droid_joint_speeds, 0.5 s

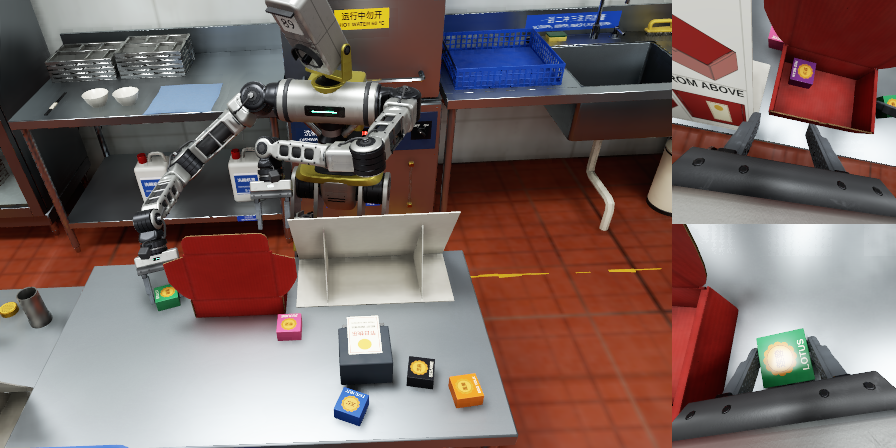R joints 35 46 -29 73 -113 63 -27, 574 -358 825, 47 27 -84, 50 -87 0, 65. L joints 90 -8 -96 99 -118 100 118, 385 -95 954, 51 12 -85, 22 -98 -1, 63. Torso joints 409. Base. Camera 1507 347 1867, -77 -18 -61, -20 98 -5

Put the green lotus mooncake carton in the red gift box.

[0.05, 0.08, 0.02, 0.15, 0.01, 0.12, 0.13, 0.55, 0.00, 0.00, 0.00, 0.00, 0.00, 0.00, 0.00, 0.42, 0.000, 0.000, 0.000, 0.000]
